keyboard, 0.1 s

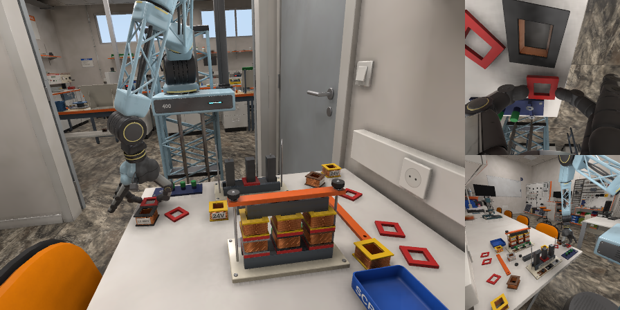R -303 410 725, -2 97 24, -100 0 -8, 46, tips 0 -37 160, 30 116 165, 0 33 161, -30 117 163. Camera 430, -2 34 94, 100 6 0

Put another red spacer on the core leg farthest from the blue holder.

> d7 r20 s3 x15 thumb 0 1 0 index 0 -2 1 middle 0 -1 0 ring 0 -3 2
